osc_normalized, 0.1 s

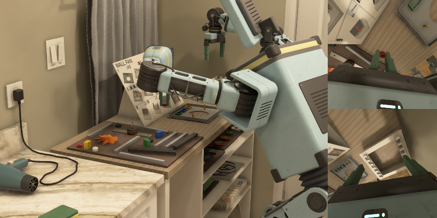R 658 -314 215, 0 0 -100, 0 -100 0, 110. L 515 200 102, -1 0 -100, -72 -70 1, 16. Base. Camera -960 1743 706, 66 -69 -28, -72 -69 0

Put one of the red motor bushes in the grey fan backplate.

[0.000, 0.000, 0.000, 0.000, 0.000, 0.000, -1.00, -0.022, -0.140, -0.025, 0.000, 0.000, 0.000, 0.99, 0.000, 0.000, 0.000]
